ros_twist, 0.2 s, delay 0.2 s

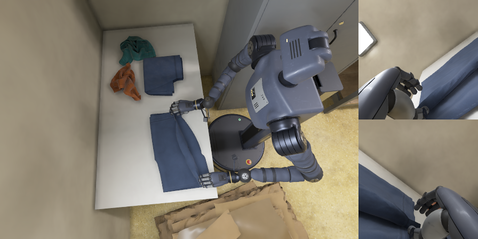R 502 -94 845, 63 0 -77, 77 1 63, 34, tips 15 22 124, 21 71 125, 4 72 125, -12 71 121, -28 74 109. L 381 310 850, 66 0 -75, -75 0 -66, 34, tips 15 -22 125, 21 -71 125, 4 -71 125, -12 -71 121, -27 -73 109. Base. Camera 499 363 2025, -1 -33 -94, -99 10 -2

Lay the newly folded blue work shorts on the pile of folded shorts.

right_twist: {linear: {x: -0.053, y: 0.001, z: 0.026}, angular: {x: -0.03, y: 0.12, z: 0.00}}
right_gripper: {position: 0.034}
right_thumb: {thumb_x: 0.000, thumb_y: 0.000, thumb_z: 0.000}
right_index: {index_x: 0.000, index_y: 0.000, index_z: 0.000}
right_middle: {middle_x: 0.000, middle_y: 0.000, middle_z: 0.000}
right_ring: {ring_x: 0.000, ring_y: 0.000, ring_z: 0.000}
right_little: {little_x: 0.000, little_y: 0.000, little_z: 0.000}
left_twist: {linear: {x: -0.065, y: 0.002, z: 0.029}, angular: {x: 0.02, y: 0.14, z: 0.00}}
left_gripper: {position: 0.034}
left_thumb: {thumb_x: 0.000, thumb_y: 0.000, thumb_z: 0.000}
left_index: {index_x: 0.000, index_y: 0.000, index_z: 0.000}
left_middle: {middle_x: 0.000, middle_y: 0.000, middle_z: 0.000}
left_ring: {ring_x: 0.000, ring_y: 0.000, ring_z: 0.000}
left_little: {little_x: 0.000, little_y: 0.000, little_z: 0.000}
cmd_vel: {linear: {x: 0.000, y: 0.000}, angular: {z: 0.00}}
